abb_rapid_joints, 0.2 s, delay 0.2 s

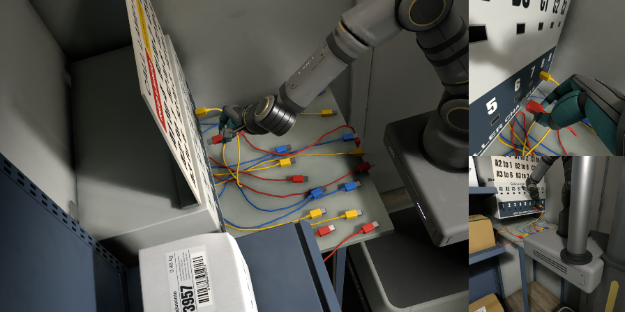R joints 41 24 37 113 -85 43 152, 538 -157 992, 50 2 -86, 5 -100 1, 5, tips 13 27 104, 13 50 105, 5 38 53. Torso joints 578. Base. Camera 509 484 1883, 2 -55 -84, -96 23 -17
MoveAbsJ [41.3,24.1,36.8,112.9,-85.1,43.0,151.8], vmax, fine, tool0;
g_MoveTo 4.8;
Set_thumb [12.8,26.8,104.2];
Set_index [13.0,50.3,105.3];
Set_middle [5.5,38.1,52.9];
Set_torso [578.0];
Set_base [0.0,0.0,0.0];

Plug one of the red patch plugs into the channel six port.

MoveAbsJ [43.2,24.8,37.9,110.5,-79.6,41.4,147.1], vmax, fine, tool0;
g_MoveTo 0.0;
Set_thumb [13.8,39.0,100.6];
Set_index [14.9,37.5,100.8];
Set_middle [5.5,37.6,53.5];
Set_base [0.1,0.1,0.0];
